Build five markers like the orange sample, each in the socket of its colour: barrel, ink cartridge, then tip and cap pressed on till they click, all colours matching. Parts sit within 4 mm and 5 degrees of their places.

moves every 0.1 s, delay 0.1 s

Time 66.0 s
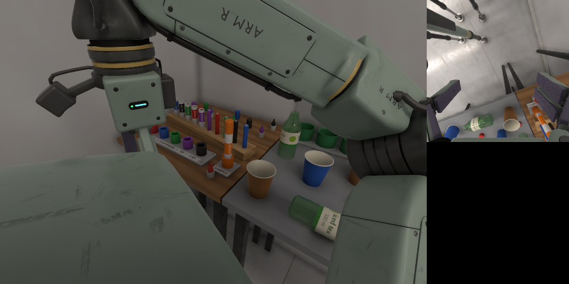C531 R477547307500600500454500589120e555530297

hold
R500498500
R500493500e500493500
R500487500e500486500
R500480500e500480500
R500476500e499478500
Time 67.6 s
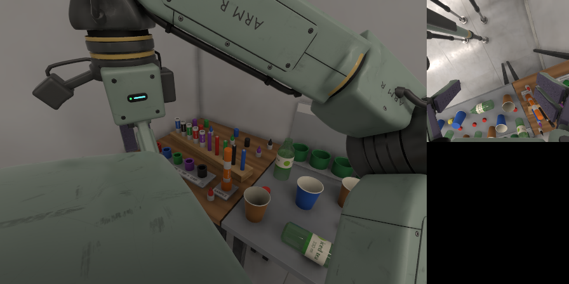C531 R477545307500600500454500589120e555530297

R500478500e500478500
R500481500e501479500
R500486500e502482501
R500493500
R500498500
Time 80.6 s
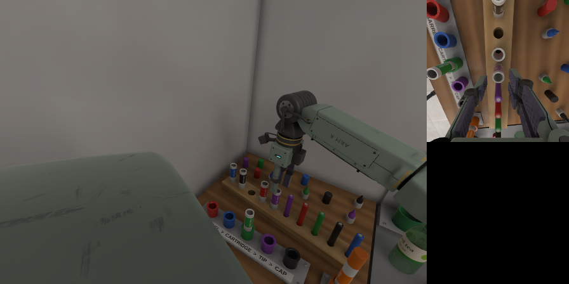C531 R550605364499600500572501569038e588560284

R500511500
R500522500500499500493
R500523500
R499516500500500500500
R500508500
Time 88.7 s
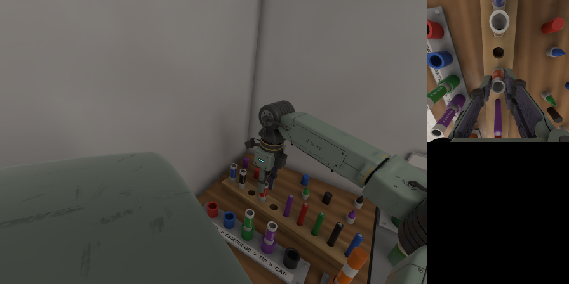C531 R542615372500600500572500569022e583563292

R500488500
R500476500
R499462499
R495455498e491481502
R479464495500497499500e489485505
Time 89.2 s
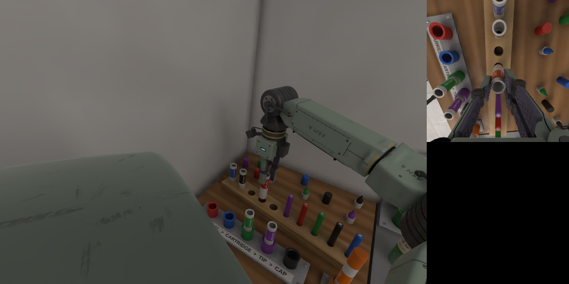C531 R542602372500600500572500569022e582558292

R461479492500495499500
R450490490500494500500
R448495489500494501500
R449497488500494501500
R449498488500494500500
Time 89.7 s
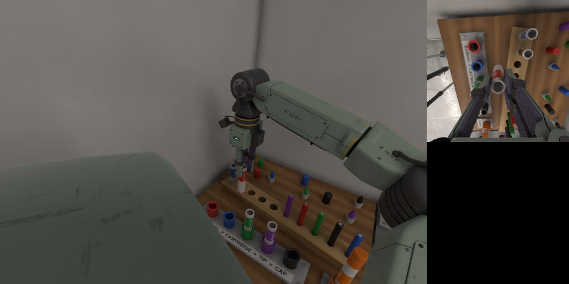C531 R520593367500600501565499576022e574552297

R452506489499494500500
R458516491499495500500
R475524495500497501500
R492525499
R501516500
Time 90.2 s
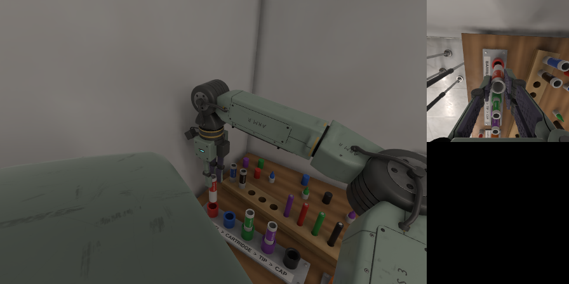C531 R500600363501600500559499581022e566553304

R501506500
hold
hold
R500503501
R500506501
R500512500499500500500
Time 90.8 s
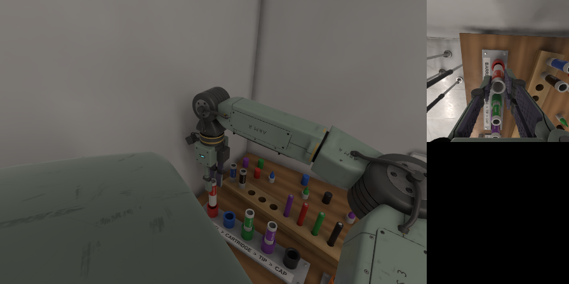C531 R500603363500600500559500581022e567555304

R500517500
R500520500
R500519500
R501514500
R500508500
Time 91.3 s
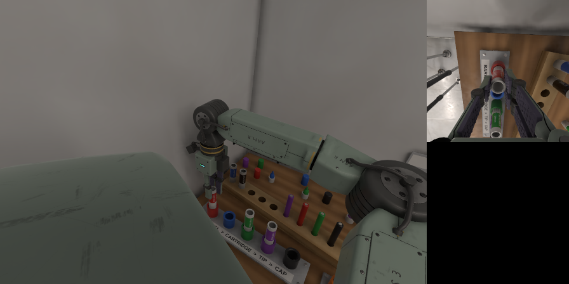C531 R500613363500600499559500581022e568560305

R500503500
hold
R500501500
hold
R500501500500500500516
hold
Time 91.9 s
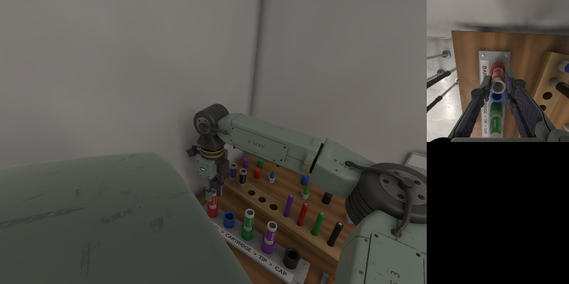C531 R500614363500600499559500581023e568560305

hold
hold
hold
hold
R500498500
R500490500
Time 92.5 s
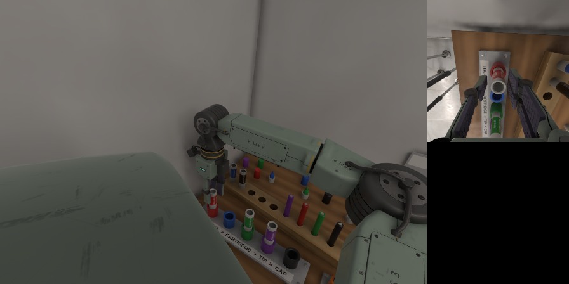C531 R500614363500600499559500581038e568560305

R500479500
R501466503
R504461508501500501500
R512476521502500503500
R521495534503500504500
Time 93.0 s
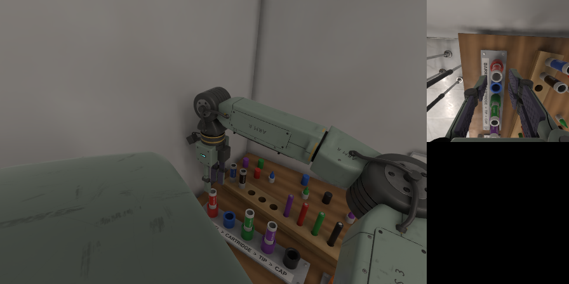C531 R501602365499600500559500581038e567554304

R525508541504500505500
R526511543504500505500
R525511542504500505500
R524510541505500505500
R520508533504500504500
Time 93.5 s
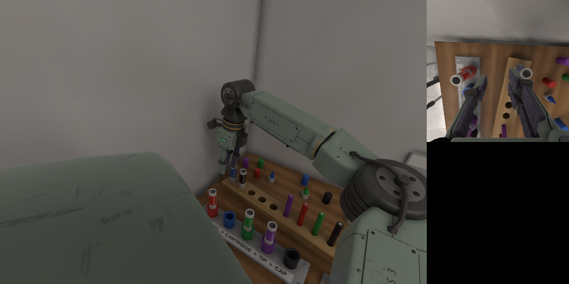C531 R513603385490599506559501581038e566560306

R515507525503500502500
R507504513
hold
R501500501501501500500
hold
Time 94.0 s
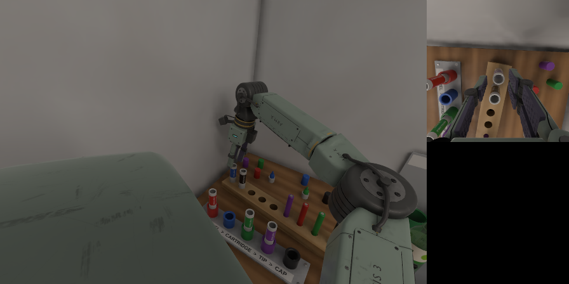C531 R520605396486599510559500581038e564563309

R500502500
R499511500
R500521501500500500493
R500523501
R500517500
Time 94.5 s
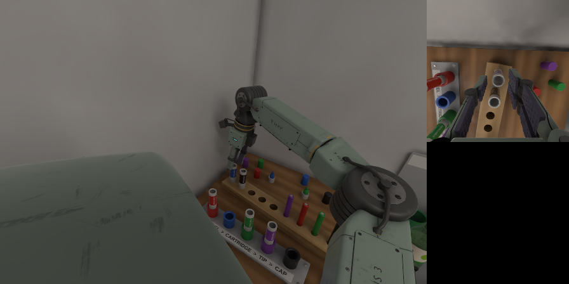C531 R520610396486599510559500581038e565565309

R500508499
hold
hold
R500500500500500500488
hold
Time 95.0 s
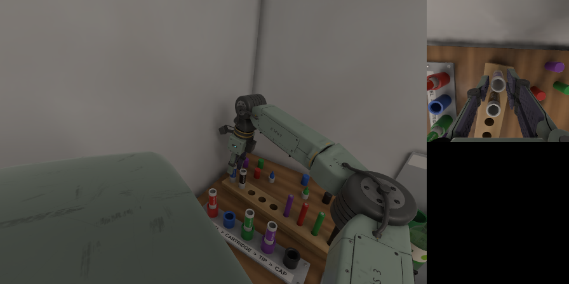C531 R520614396486599510559500581031e566567308

hold
R500500500500500500493
hold
hold
R500498500
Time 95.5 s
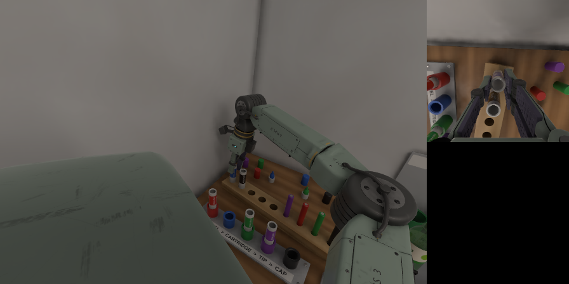C531 R520614396486599510559500581022e566567309

R500488500
R500476500
R499462499
R499454495
R497463478
